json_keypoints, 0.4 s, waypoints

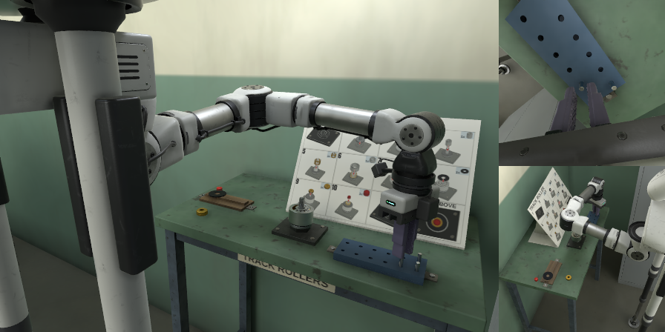R 547 -394 55, 1 -1 -100, 90 -44 1, 16. Base. Camera -85 -439 387, 82 50 -29, 52 -85 0
{"arm": {"points": [546.3, -393.4, 175.1, 530.9, -386.4, 54.9, 563.3, -402.1, 55.3]}, "base": [0.0, 0.0, 0.000]}

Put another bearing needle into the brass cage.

{"arm": {"points": [546.5, -392.5, 161.4, 538.2, -388.9, 41.3, 556.2, -397.7, 41.5]}}
